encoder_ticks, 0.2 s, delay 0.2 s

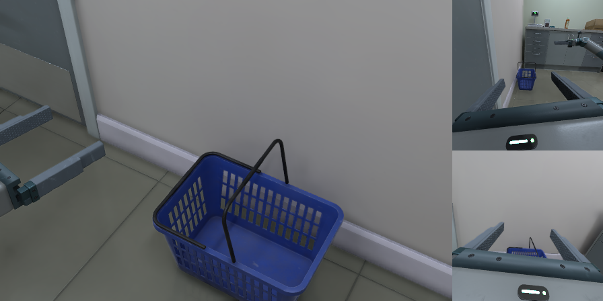R joints -41 19 79 123 102 -46 133, 274 -679 616, 98 -16 -7, -15 -98 10, 128. L joints 14 26 -21 111 103 -60 130, 503 15 502, 8 -99 -7, -98 -9 20, 128. Torso joints 271. Camera -118 -1231 1229, 58 39 -72, 56 -83 1
1577,2269,2949,3452,3213,1523,3559,128,2210,2345,1808,3314,3219,1361,3531,128,271

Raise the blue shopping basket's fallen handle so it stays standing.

1575,2287,2911,3448,3169,1534,3584,114,2210,2346,1807,3315,3218,1361,3533,128,271
